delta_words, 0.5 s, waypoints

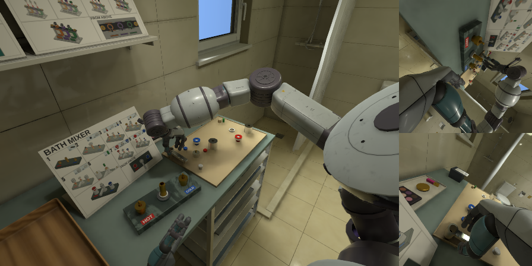R -136 630 794, -6 100 5, 65 0 76, 38, tips 21 27 153, 34 86 155, 9 86 155. L -60 532 334, 51 -52 68, 4 -78 -63, 119, tips 21 14 152, 30 -130 154, 6 -130 154. Base. Camera 1504, -1 56 83, 100 1 0

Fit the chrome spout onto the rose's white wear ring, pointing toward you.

R right 7 down 35 away 11 cw 1 close 5t500504500i500498500m500498499 L down 1 away 1t500500500 B500500500
